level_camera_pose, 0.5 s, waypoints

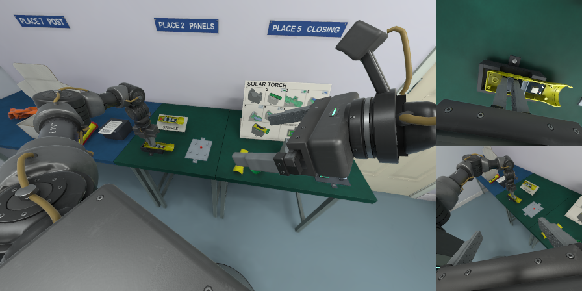R 72 174 193, -63 57 53, 62 -4 78, 110. L -358 583 592, 0 100 0, 99 0 -17, 10. Camera 1424, 0 71 70, 100 0 0
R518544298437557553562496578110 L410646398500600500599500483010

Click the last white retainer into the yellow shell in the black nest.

L409646398500600500599500483000
